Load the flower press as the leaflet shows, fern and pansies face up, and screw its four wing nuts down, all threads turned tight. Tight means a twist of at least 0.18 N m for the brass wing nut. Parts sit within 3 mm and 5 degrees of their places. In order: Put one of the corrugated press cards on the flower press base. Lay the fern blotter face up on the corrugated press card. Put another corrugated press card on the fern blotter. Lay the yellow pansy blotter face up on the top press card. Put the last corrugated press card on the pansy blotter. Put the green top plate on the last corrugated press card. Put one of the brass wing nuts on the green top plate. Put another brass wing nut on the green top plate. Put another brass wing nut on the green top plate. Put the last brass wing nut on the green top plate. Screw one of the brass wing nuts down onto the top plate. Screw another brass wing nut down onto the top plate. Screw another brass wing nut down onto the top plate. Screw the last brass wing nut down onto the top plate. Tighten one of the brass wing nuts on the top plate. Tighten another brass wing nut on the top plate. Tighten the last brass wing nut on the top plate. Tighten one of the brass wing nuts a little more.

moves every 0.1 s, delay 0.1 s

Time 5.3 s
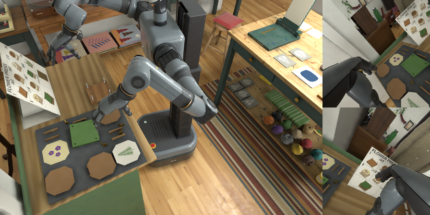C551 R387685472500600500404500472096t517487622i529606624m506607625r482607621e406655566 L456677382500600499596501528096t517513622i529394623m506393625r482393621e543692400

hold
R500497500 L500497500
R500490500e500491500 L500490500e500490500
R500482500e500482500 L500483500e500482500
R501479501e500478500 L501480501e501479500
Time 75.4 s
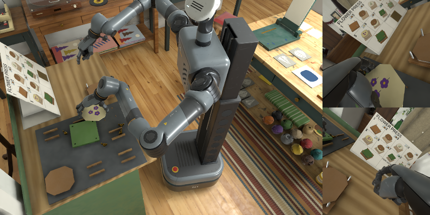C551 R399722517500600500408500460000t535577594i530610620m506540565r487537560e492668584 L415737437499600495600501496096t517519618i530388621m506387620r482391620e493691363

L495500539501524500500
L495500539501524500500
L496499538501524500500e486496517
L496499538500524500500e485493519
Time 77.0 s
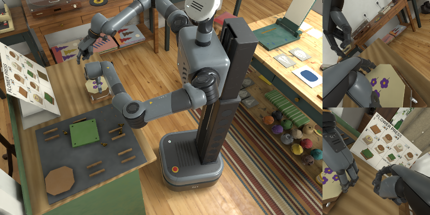C551 R399722518500600500408500460000t535577594i530610620m506540565r487537560e492668584 L409741486496600498546500411096t517519618i530388621m506387620r482391620e475689393

L501508500500499500500
L501516500500498500500
L501520499
L500519499
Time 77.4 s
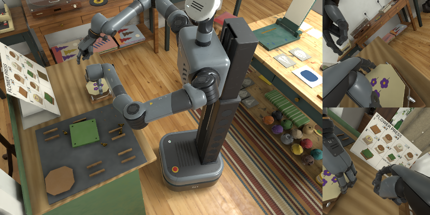C551 R399722518500600500408500460000t535577594i530610620m506540565r487537560e492668584 L410745486496600498548500412096t517519618i530388621m506387620r482391620e476691393

L500515500e501504501
L501511501
L500505500
hold
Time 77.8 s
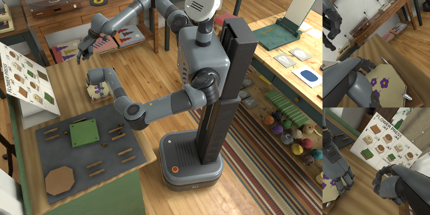C551 R399722517500600500408500460000t535577594i530610620m506540565r487537560e492668584 L410751486496600498548500412096t517519618i530388620m506387620r482391620e476693394

hold
hold
Lt500499500i500502500
Lt501500500i500501500
Lt500501499i500499499m500499499r500499499
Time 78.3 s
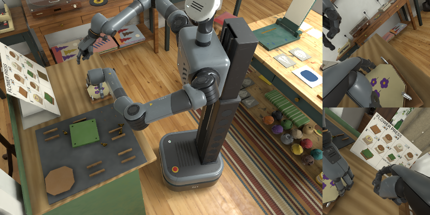C551 R399722517500600500408500460000t535577594i530610620m506540565r487537560e492668584 L410751485496600498548500412096t517519618i530388620m506387620r482391620e476694394

Lt500502499i500498499m500498498r500498499
Lt499503499i500497499m500497498r500497498
Lt500503499i500497498m500496498r500496498
Lt500504499i501495496m500496498r499492495
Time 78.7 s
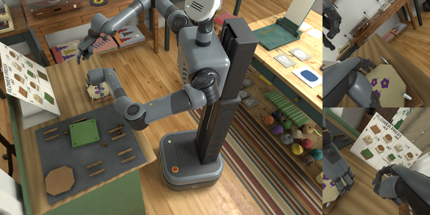C551 R399722517500600500408500460000t535577594i530610620m506540565r487537560e492668584 L410751485496600498548500412096t517522617i530385619m506384618r482389618e476694394

hold
Lt500503499i500497498
Lm500499500
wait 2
L501495500
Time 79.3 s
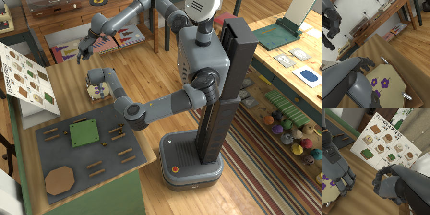C551 R399722517500600500408500460000t535577594i530610620m506540565r487537560e492668584 L410751485496600498548500412096t517526616i530381616m506380617r481381614e476694394

L501486500
L499474497
L498462491
L497464476500494500500
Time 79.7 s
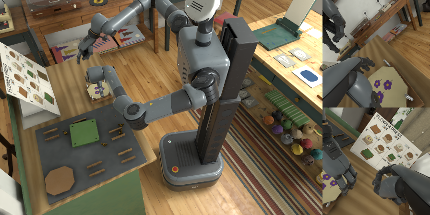C551 R399722518500600500408500460000t535577594i530610620m506540565r487537560e492668584 L410745485496600498548500412096t517526616i530381616m506380617r481381614e476691393

L494480456500485500500
L491494440500480500500e517496460
L490499434500479500500e521496459
R500500499 L491500433500479500500e522495462
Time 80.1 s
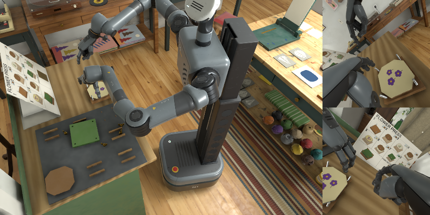C551 R399722518500600499408500460000t535577594i530610620m506540565r487537560e492668584 L407736468496600497563501422096t517526616i530381616m506380617r481381614e480687380

L491501434500479500500
L490500434500479500500
L491500435499480499500
L491501434499480499500
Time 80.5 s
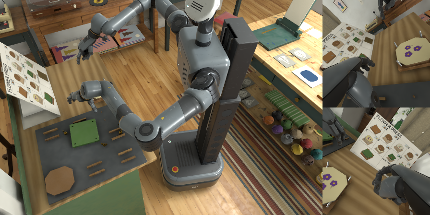C551 R399722517500600499408500460000t535577594i530610620m506540565r487537560e492668584 L403735440496600497584502446096t517526616i530381616m506380617r481381614e490686365

L490501433499479500500
L490500434500479500500e519494483
L490499434500480500500e518492485
L491500434499480500500e515493488
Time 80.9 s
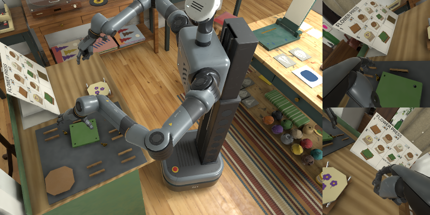C551 R399722517500600499408500460000t535577594i530610620m506540565r487537560e492668584 L399736414498600496595501470096t517526616i530381616m506380617r481381614e499684356

L491501434499480500500
L490500434499480500500
L490500433499479500500
L490500434499479500500
